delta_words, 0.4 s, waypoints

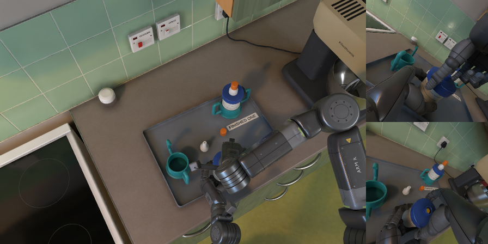R 108 1020 358, 0 100 0, 18 0 98, 87, tips 15 -5 124, 24 98 126, 6 97 126, -10 40 63, -22 40 57. L 100 1076 355, 48 31 82, 87 0 -50, 58, tips 15 -8 124, 24 -81 126, 7 -82 125, -10 -43 56, -22 -42 51. Base. Camera 1137, -3 90 44, 100 3 0

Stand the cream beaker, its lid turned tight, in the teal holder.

R right 2 up 1 away 3 ccw 52 close 1t500500500i500500500m500501500r500500502l500500503 L right 2 tipaway 0 close 15t504459490i498522496m499520495r500500500l500500500 B500500500
